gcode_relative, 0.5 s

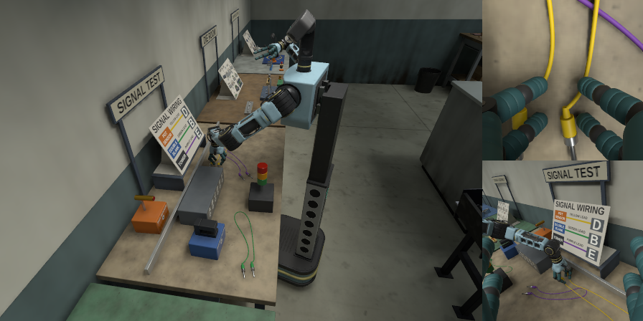R 397 -367 542, 37 91 -16, 89 -40 -21, 112, tips 19 -66 131, 19 66 131, -19 66 131, -19 -66 131. L 493 105 17, 4 -11 -99, -95 -32 -1, 24, tips 19 20 131, 19 -21 131, -19 -22 131, -19 21 131. Base. Camera -228 1213 973, 37 -72 -59, -90 -44 -3

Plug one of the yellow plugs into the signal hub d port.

T1 G91 G1 X-0.3 Y0.0 Z0.1
T2 G91 G1 X0.0 Y0.0 Z0.0 A0.0 B0.0 C0.0 S5.8
T2 M100 (thumb) 0.0 -7.5 0.0
T2 M100 (index) 0.0 6.8 0.1
T2 M100 (middle) 0.0 5.3 0.0
T2 M100 (ring) 0.0 -7.0 -0.8
